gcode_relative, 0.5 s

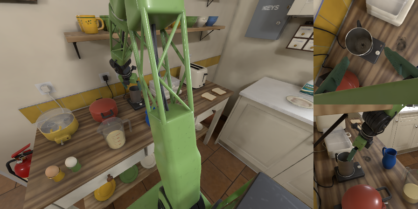R 716 -136 174, 27 -32 -91, -76 -65 0, 101. Camera 11 145 591, 65 -45 -61, -57 -82 0

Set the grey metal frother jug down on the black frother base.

G91 G1 X-54.7 Y10.4 Z18.4 A-0.1 B-0.3 C0.1 S101.4
